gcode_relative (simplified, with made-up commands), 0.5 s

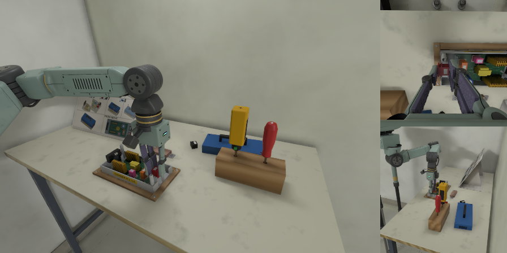R 573 -62 866, 0 0 -100, -1 100 0, 23. Base. Camera 274 -333 1182, 80 42 -43, 46 -89 -3

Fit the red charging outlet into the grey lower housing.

G91 G1 X-1.7 Y0.2 Z-6.6 A0.0 B0.5 C-0.3 S0.0
